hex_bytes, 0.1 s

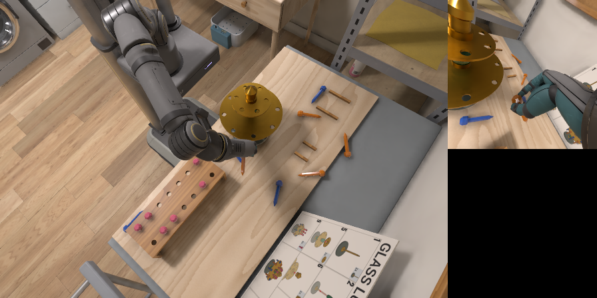R -1 644 255, 1 97 22, 100 1 -8, 7, tips 13 26 104, 13 54 105, 6 37 54. Base. Camera 804, -8 92 38, 100 8 0

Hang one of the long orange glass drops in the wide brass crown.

89D7A87D27A29EB878FFF800800800800800800800800800800800800
